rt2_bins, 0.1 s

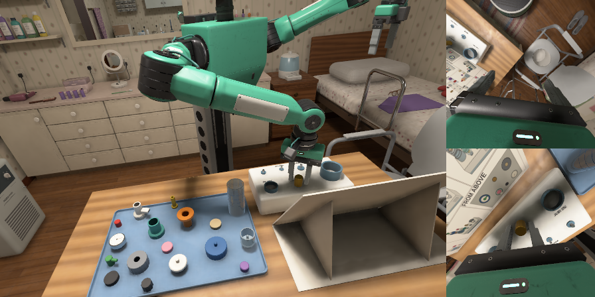R 615 -199 107, 0 0 -100, -91 -42 0, 35. L 597 213 414, 0 0 -100, 0 100 0, 110. Base. Camera 927 -697 579, -69 49 -53, 62 78 -8

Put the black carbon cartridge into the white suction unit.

0 128 125 138 128 128 128 173 128 128 128 128 128 128 0 128 128 128
